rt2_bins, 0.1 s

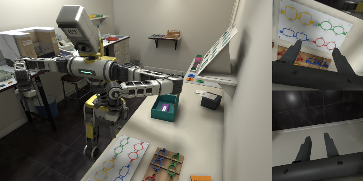R 328 -288 181, 14 0 -99, 0 100 0, 30. L 331 296 201, 0 0 -100, -100 -1 0, 75. Base. Camera 852 596 736, -82 -32 -48, -35 94 -2

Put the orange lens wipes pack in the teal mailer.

0 128 128 128 128 128 128 184 129 148 128 128 128 128 82 128 128 128
